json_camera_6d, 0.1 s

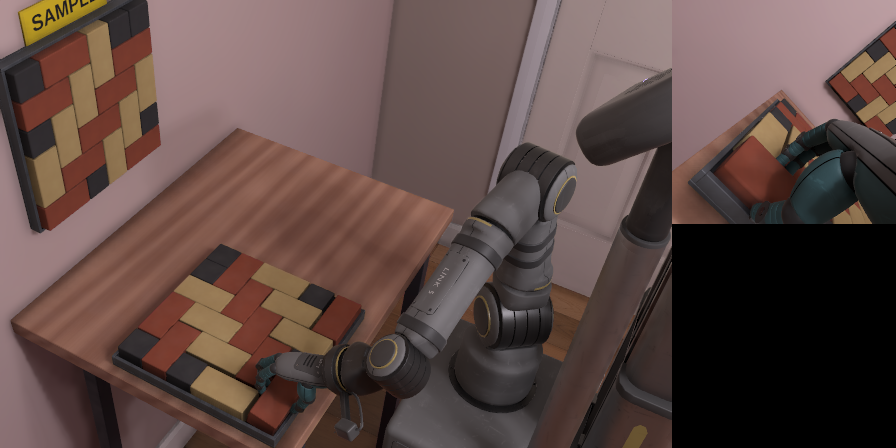R -79 242 1086, -33 63 71, -83 -55 10, 39, tips 14 14 105, 17 65 105, 4 65 106. Base. Camera 940, 7 -75 -66
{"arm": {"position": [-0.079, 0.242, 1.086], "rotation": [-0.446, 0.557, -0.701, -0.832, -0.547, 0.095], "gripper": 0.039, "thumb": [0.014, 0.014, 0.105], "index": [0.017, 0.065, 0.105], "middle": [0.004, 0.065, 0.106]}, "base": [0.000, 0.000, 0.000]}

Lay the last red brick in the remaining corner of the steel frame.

{"arm": {"position": [-0.079, 0.241, 1.086], "rotation": [-0.446, 0.557, -0.701, -0.832, -0.547, 0.095], "gripper": 0.039, "thumb": [0.014, 0.013, 0.105], "index": [0.017, 0.066, 0.105], "middle": [0.004, 0.066, 0.106]}, "base": [0.000, 0.000, 0.000]}
